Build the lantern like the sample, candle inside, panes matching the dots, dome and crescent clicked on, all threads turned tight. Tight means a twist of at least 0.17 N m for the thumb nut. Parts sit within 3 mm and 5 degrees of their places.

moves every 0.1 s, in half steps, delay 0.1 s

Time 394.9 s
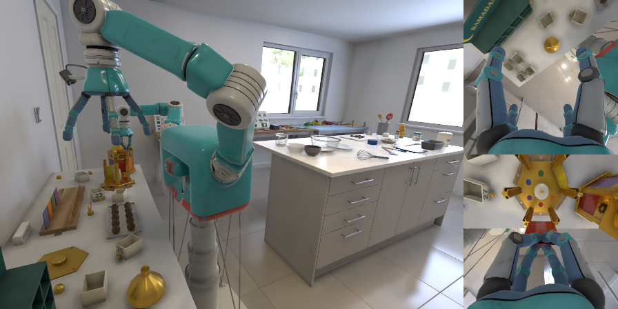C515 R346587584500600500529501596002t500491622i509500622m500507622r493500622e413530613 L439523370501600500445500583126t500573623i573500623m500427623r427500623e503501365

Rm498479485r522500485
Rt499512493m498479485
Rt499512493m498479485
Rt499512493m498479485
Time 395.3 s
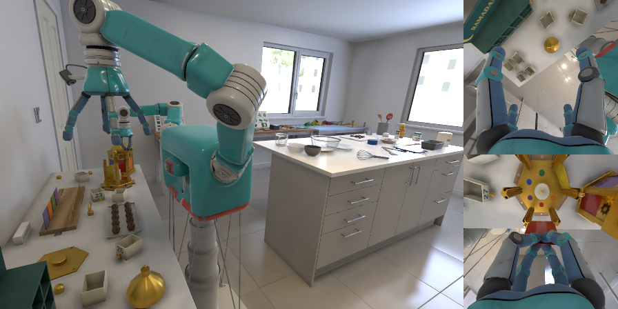C515 R346588584500600499529501596002t500491622i509500622m500507622r493500622e413530613 L439523370501600500445500583126t500573623i573500623m500427623r427500623e503501365

R500502500t499512493i482500489m498479485
R500514502t499512493m498479485
R502530502t499512493m498479485
R502554502t499512493m498479485
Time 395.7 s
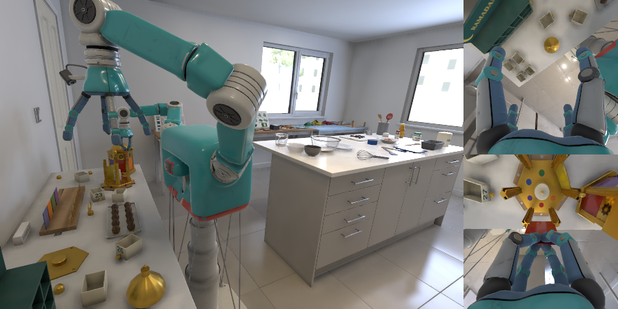C515 R346589584500600499529501596002t500491622i509500622m500507622r493500622e413530613 L439523370501600500445500583126t500573623i573500623m500427623r427500623e503501365

R502572502t499512493m498479484e488506500
R502578502t499512493m498479484e482508499
R500572502t499512493i482500488m498479484e479504497
R502554502t499512493m498479485
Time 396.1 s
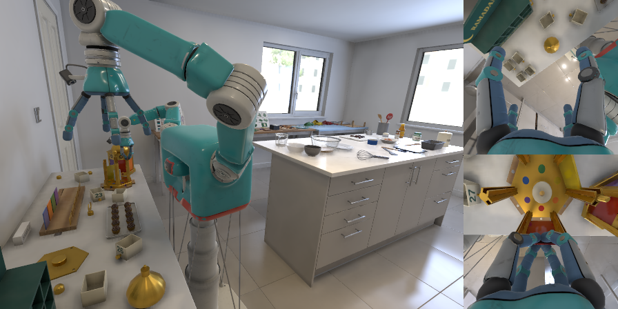C515 R347606584500600499529501596002t500491622i509500622m500507622r494500622e409531612 L439523370501600500445500583126t500573623i573500623m500427623r427500623e503501365

R502534500t499512493m498479485
R502520500t499512493m498479485
R502512502t499512493m498479485
R500510502t499512493m498479485
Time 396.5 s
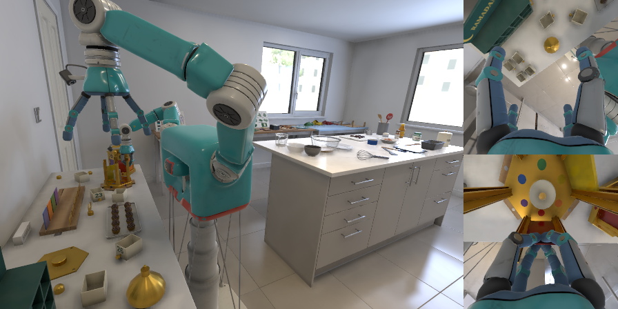C515 R347614584500600499529501596002t500491622i509500622m500507622r494500622e407531612 L439523370501600500445500583126t500573623i573500623m500427623r427500623e503501365

R500510502t499512493m498479485
R502510502t499512493m498479485
R502508500t499512493m497479485
R502504500t499512493m497479485
